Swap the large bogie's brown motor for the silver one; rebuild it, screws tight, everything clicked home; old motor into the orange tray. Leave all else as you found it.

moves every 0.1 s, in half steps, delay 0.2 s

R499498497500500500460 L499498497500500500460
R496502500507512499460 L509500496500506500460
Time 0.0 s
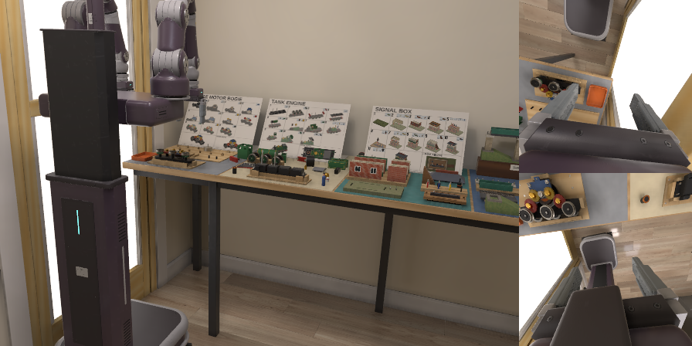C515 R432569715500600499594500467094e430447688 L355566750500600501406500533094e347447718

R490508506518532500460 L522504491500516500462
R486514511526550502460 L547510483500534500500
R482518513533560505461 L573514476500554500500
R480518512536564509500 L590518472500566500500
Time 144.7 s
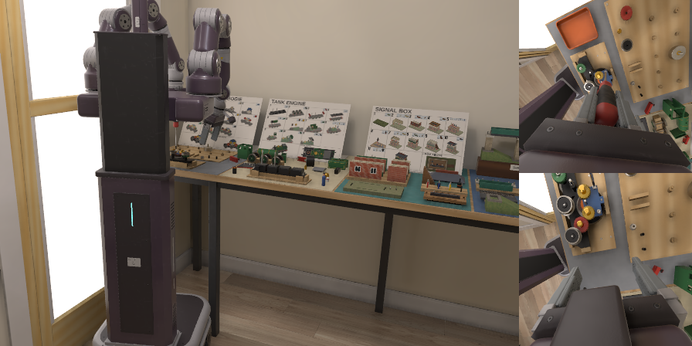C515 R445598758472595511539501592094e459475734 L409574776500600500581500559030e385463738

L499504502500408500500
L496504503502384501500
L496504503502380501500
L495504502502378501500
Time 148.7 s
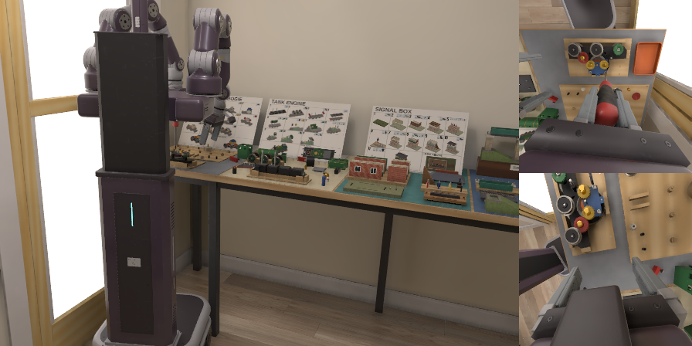C515 R445597758472595511539501592094e459475734 L408573777500600500423500563030e385463739

L500498496501618498500
L500498496501618498500
L497498496498618499500
L497498496500618500500
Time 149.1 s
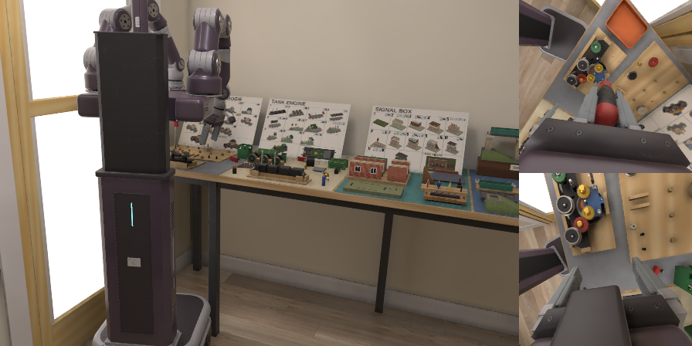C515 R445598758472595511539501592094e459475734 L409573776500600501498500600030e385462738

L497498496500610500500
L499498497500570500500
L499498497
L499498497501504498500
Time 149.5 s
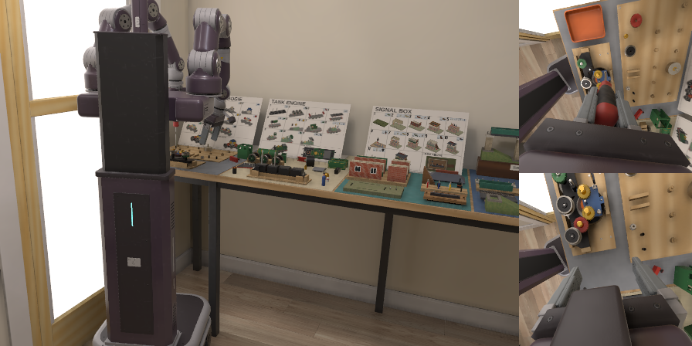C515 R445598758472595511539501592094e459475734 L408574776500600500574500568030e385462738

hold
L499498497500500500500
hold
L499498497
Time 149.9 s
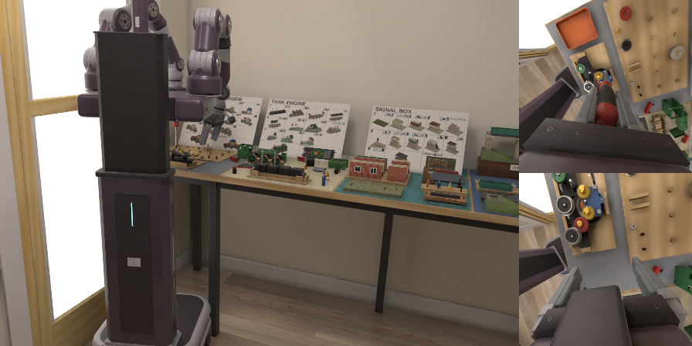C515 R445598758472595511539501592094e459475734 L409574776501600500581499559030e385462738

L498500495
L498508495
L499512497500492500500
L500508500500452500500
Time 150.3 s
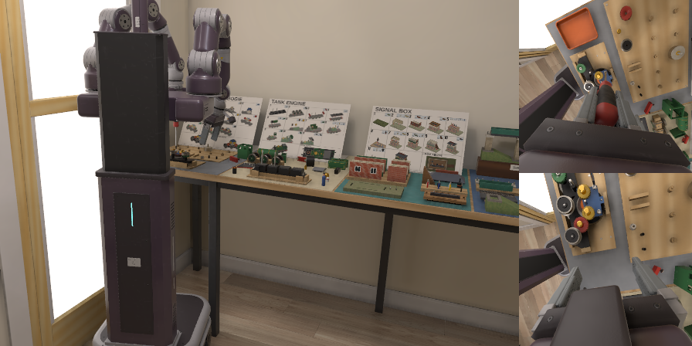C515 R445598758472595511539501592094e459475734 L409574776500600500581500559030e385462738

L499504502500410500500
L496504503502388501500
L496504503502382501500
L495504502502380501500
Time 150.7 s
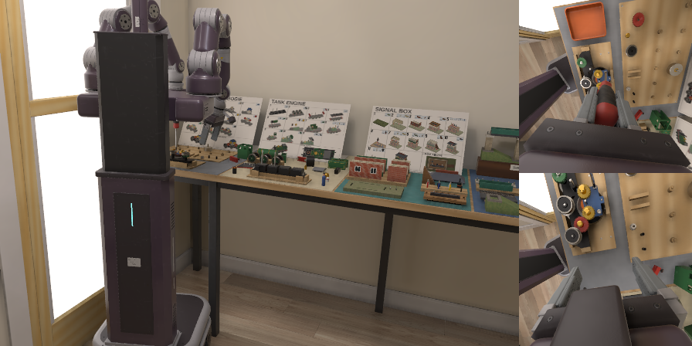C515 R445597758472595511539501592094e459475734 L409575776500600500558500582030e386463739

L495504502501380503500
L495504502501380503500
L494504499501380503500
L494504499501380503500
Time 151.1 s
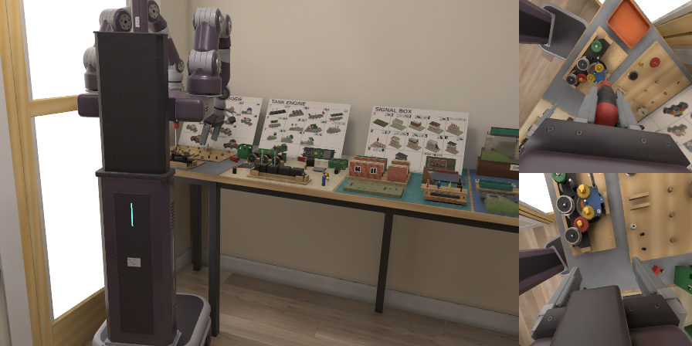C515 R445598758472595511539501592094e459475734 L409575776501600500475500597030e385464739

L494504499501382503500
L493504496501382503500
L493504496501380503500
L493504496499380502500
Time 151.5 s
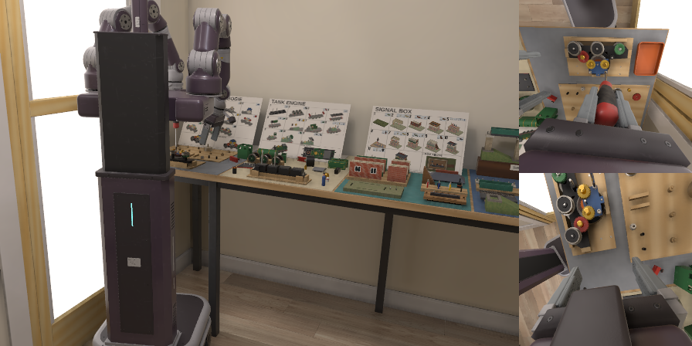C515 R445598758472595511539501592094e459475734 L408575777501600500410500544030e385464739

L494504495499380502500
L496504496499380502500
L496504494499380502500
L496504494499380502500
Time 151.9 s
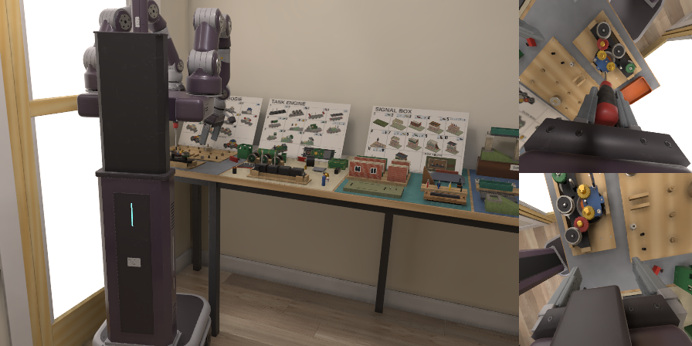C515 R445598758472595511539501592094e459475734 L408575777500600500408501460030e385463739

L496504494499382502500
L498504495499382502500
L498504495499380502500
L498504495500380500500
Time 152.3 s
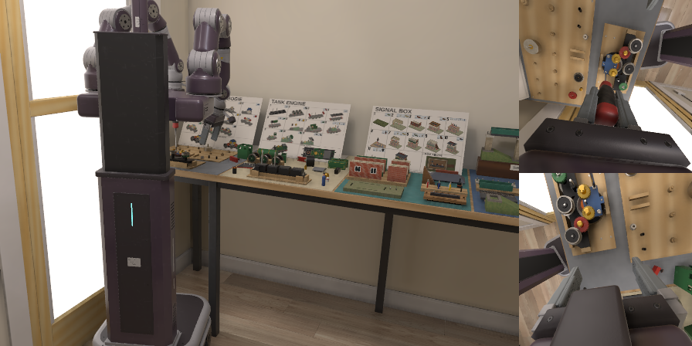C515 R445598758472595511539501592094e459475734 L407575776500600500471500404030e385463739

L498502495500386500500
L500496496500420500500
L500490496499456502500
L499484497500480500500
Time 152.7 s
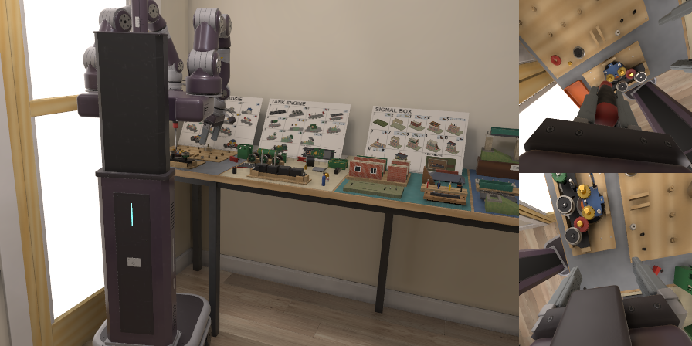C515 R445598758472595511539501592094e459475734 L407575776500600500553500415030e385463739

L499484497500490500500
hold
hold
hold
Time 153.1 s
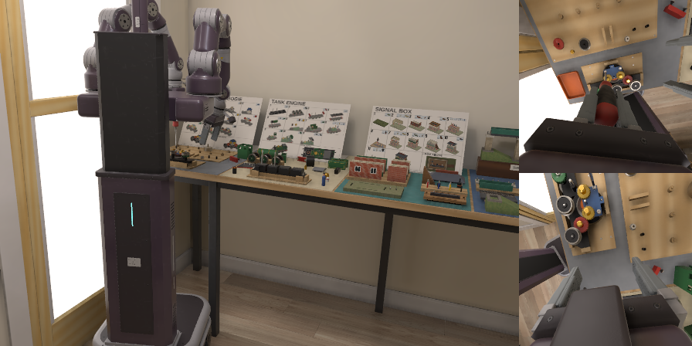C515 R445597758472595511539501592094e459475734 L408573776500600499570499429030e384462738

hold
Re499504488 Le500502500
Re496508473 Le500500500
Re495512466 Le500498500
hold
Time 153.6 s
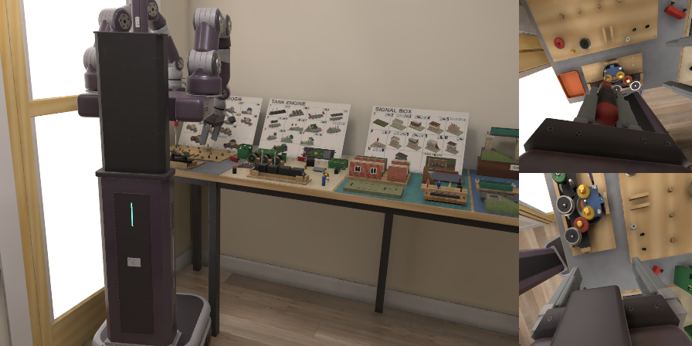C515 R445598758472595511539501592094e459475733 L408573776500600499570499429030e385462738

hold
hold
R487502504496516498474 L498484499
R470504510493536496500 L495468497
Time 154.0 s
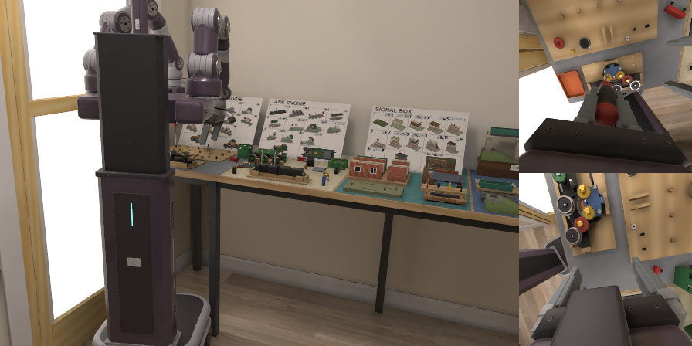C515 R445597758472595511539501592094e458477729 L408572775500600499570499429030e385462738

R453506514489558495500 L479448487500498500500
R438508516485574495500 L459438475500496500500
R431508517483582494500e430502528 L437442464500492500500
R433508518483582494500e429508520 L425454458499490502500e447460449
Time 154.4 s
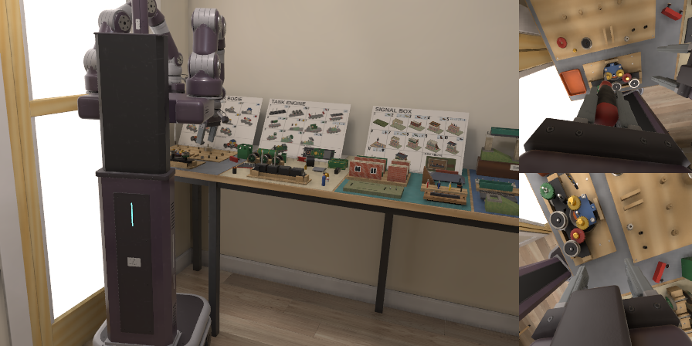C515 R440599760477597512560504580068e452477731 L406567775500600500571500429030e382457735

R443508516485574495500 L429464458499490502500
R451506513487564495500 L440470463499490502500
R457504514488556496500 L448472469497490501500
R465506512492546498500 L457480474497490501500
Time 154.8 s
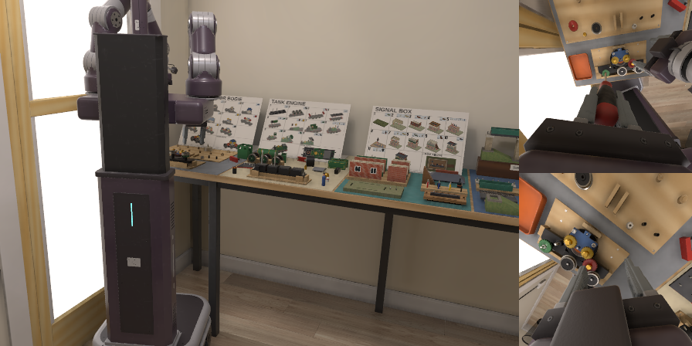C515 R426601763489599509594507534068e438477738 L392557767501600500575500434030e372448724

R470502510495536497500 L466482478499492502500
R473498509496530498500 L472484479499494502500
R474500507494528499500e486500511 L472484479500494500500e485488481
R474500512494528499500 L473486482500494500500e482494473
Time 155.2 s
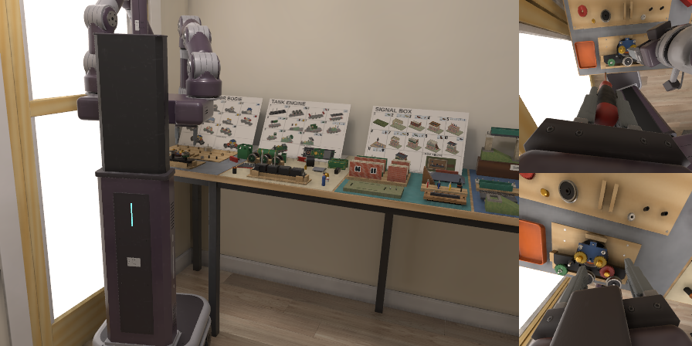C515 R419602765495600505600505500068e427477747 L383552762501600500579499439030e366444718

R478502509493532496500e489506499 L466484478499492502500e482496469
R472498511496536496500e492504498 L448470469501486503500e476474463
R472504506493536496500 L429464458499478502500e470468449
R482500504496524498500e489508499 L421460452500472500500e470466444
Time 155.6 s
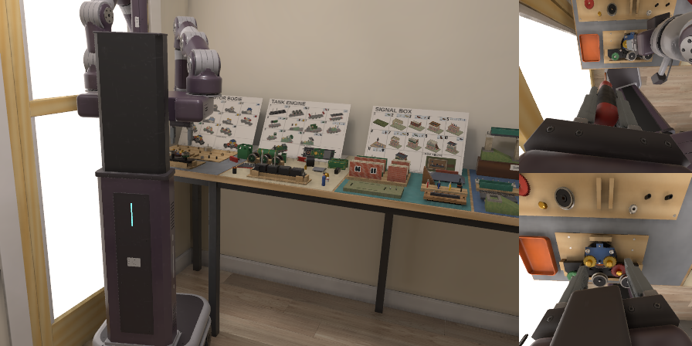C515 R414603767497600501598503479068e423478749 L377549759501600500582499443030e363441713

R494498499 L420460451499470502500e478470442
L423462452498468504500e484482438
Re501498498 L432462457498468504500e492488445
L449472468498476504500
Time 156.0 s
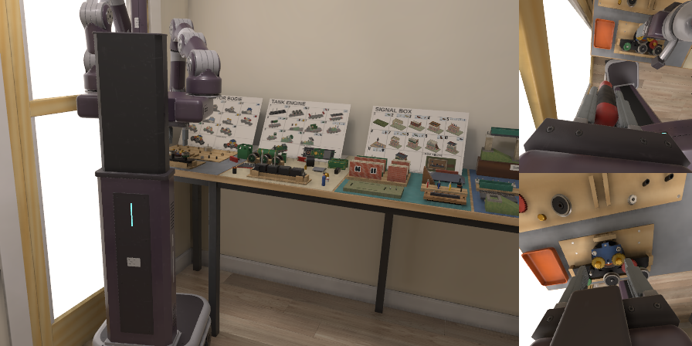C515 R410604768499600498593500462068e420480748 L361542750502600501591499459030e357435700

L466482478499484502500
L485492490499492502500
L496496496
hold
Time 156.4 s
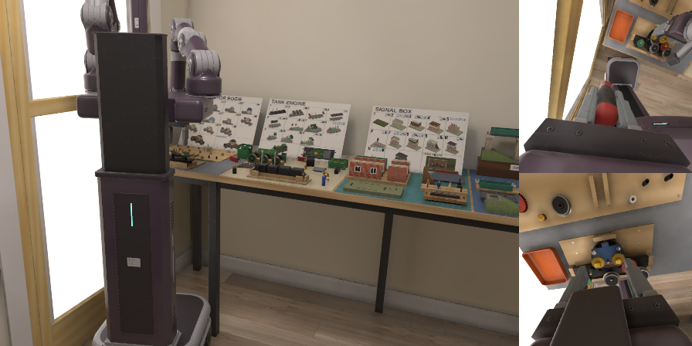C515 R410604768499600499593501462068e420480748 L349536743501600500597499476030e356433691

hold
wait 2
L504498497
L504498496
hold
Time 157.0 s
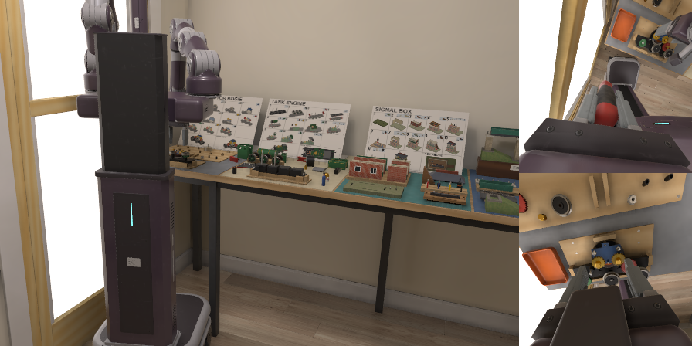C515 R410604768499600499593501462068e420480748 L349536743500600500597500477030e356433690

hold
R501500498
R504512496
R509524496499500497500
R509532496
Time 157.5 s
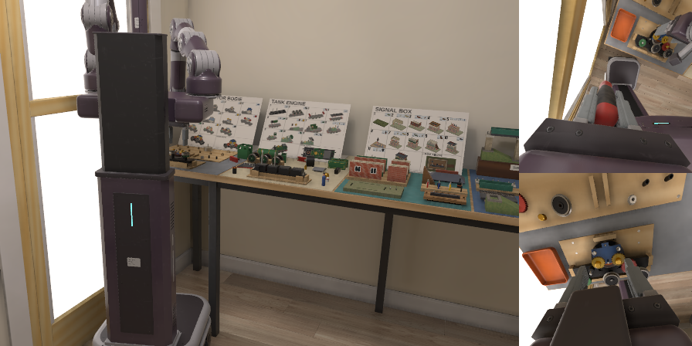C515 R410604768499600499593501462068e420480748 L349536742500600500597500477030e356433690

R504532497
R501520498
hold
hold
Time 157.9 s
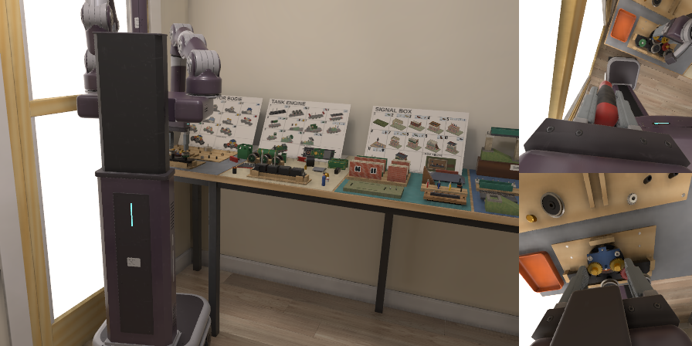C515 R411610767500600498593499462068e420485750 L349536743500600500597500477030e356433690

R502498496502500501460
R501498498500500500460
R501498498500500500460
R501498498500500500460
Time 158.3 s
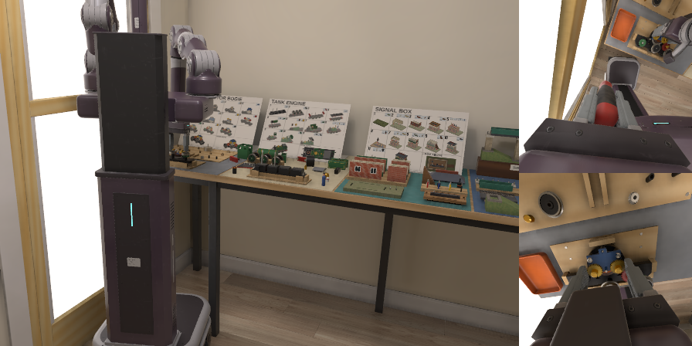C515 R411611767500600498593499462059e419486750 L349536742500600500597500477030e356433690

R501498498500500500460
R501498498500500500460
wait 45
R501494498
R501490498
R501488498
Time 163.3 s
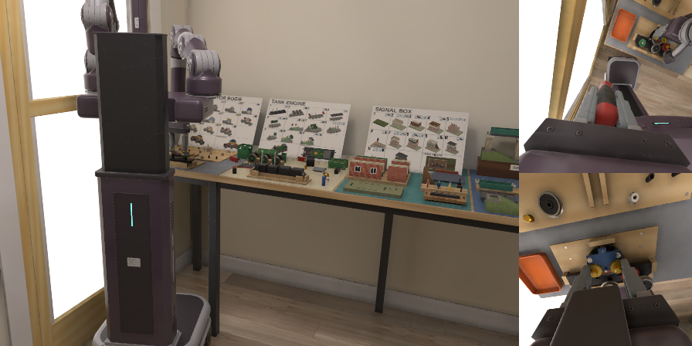C515 R411611767500600498593499462056e419486750 L349536742500600500597500477030e356433690

R501488498
R501490498
hold
hold
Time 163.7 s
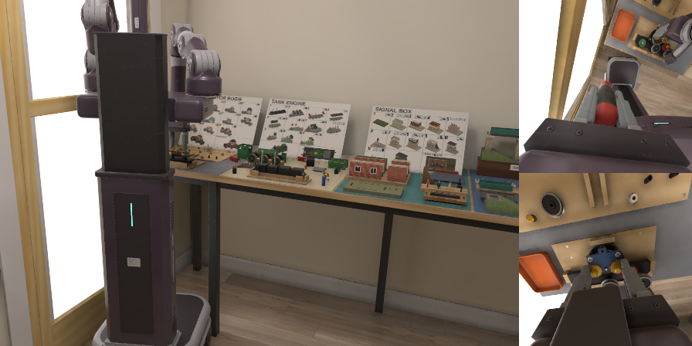C515 R411609767500600498593499462056e420484750 L349536742500600500597500477030e356433690

hold
hold
hold
R504498497
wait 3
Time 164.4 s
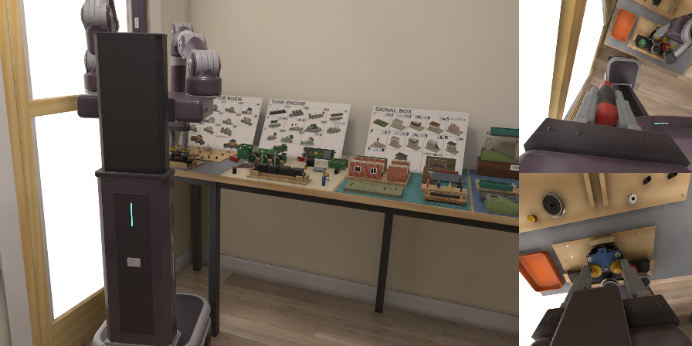C515 R411609767500600498593499462056e420484750 L349536742500600500597500477030e356433690

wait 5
R501496498
R501484498
R505470503
R519468530
R534476562
R545488583
